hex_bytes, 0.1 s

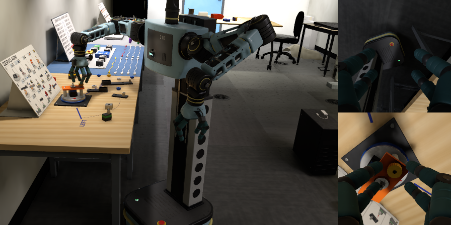R -446 559 1796, -1 100 -1, 86 0 -51, 31, tips 18 -24 131, 19 24 131, -19 23 131, -19 -32 132. L 104 538 1144, -5 98 17, -96 0 -29, 54, tips 19 35 131, 19 -35 131, -19 -35 131, -19 35 131. Base. Camera 674, 2 37 93, 100 -6 0

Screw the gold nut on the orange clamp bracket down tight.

7FE8058007F9805595B9F800800800800800800800800800800800800800800800800800800837800800800800800800800800800800800800800800800
